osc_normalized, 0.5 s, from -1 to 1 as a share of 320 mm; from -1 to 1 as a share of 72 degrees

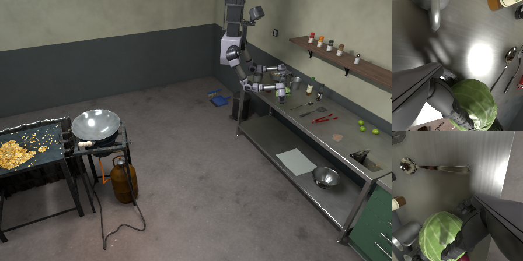R 569 -58 182, 3 99 -11, 20 -12 -97, 94, tips 15 -8 124, 25 101 126, 5 101 125, -16 101 122, -39 99 105. L 568 109 182, 2 -99 -12, -21 -12 97, 93, tips 15 8 124, 25 -101 126, 5 -101 125, -16 -101 122, -39 -98 105. Base. Camera 354 -2708 1595, -20 78 -59, 97 26 1

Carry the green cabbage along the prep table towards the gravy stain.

[0.000, 0.047, -0.018, -0.003, -0.002, 0.003, -0.96, 0.000, 0.000, 0.000, 0.000, 0.000, 0.000, 0.000, 0.000, 0.000, 0.000, 0.000, 0.000, 0.000, 0.000, 0.000, 0.000, -0.046, -0.016, 0.000, 0.000, 0.000, -0.94, 0.000, 0.000, 0.000, 0.000, 0.000, 0.000, 0.000, 0.000, 0.000, 0.000, 0.000, 0.000, 0.000, 0.000, 0.000, 0.000, 0.000, 0.000]
